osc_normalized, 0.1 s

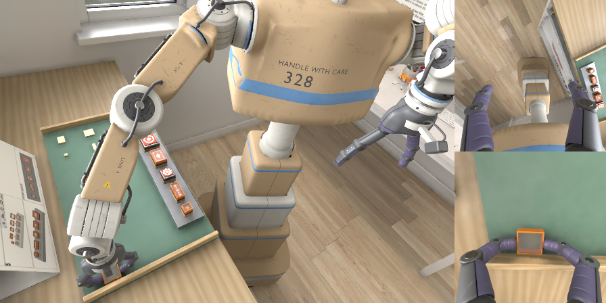R 424 -516 10, 0 0 -100, -43 90 0, 38, tips 0 -28 130, 0 27 131. L 345 36 386, 0 0 -100, 0 -100 0, 126, tips 0 75 146, 0 -74 147. Base. Camera 670 -359 767, -66 17 -74, 10 98 15

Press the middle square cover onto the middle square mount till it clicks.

[0.000, 0.000, 0.000, 0.000, 0.000, 0.000, 0.66, 0.000, -0.031, -0.006, 0.000, 0.020, 0.000, 0.000, 0.000, 0.000, 0.000, 0.000, 0.000, -1.00, 0.000, 0.000, 0.000, 0.000, 0.000, 0.000, 0.000, 0.000, 0.000]
